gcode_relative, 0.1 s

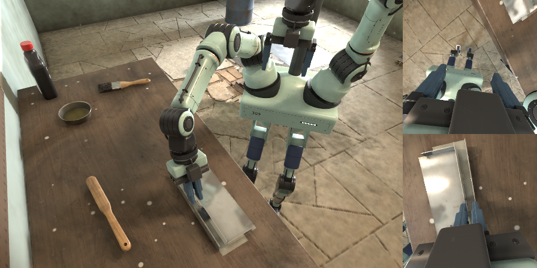R 594 -217 936, 23 26 -94, 74 -67 -1, 13. L 292 -58 1189, 0 0 -100, 0 -100 0, 94. Camera 991 -79 1583, -68 -21 -70, -29 96 0

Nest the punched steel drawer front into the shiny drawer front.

T1 G91 G1 X0.3 Y-1.1 Z-0.2 A0.0 B0.0 C0.0 S52.7
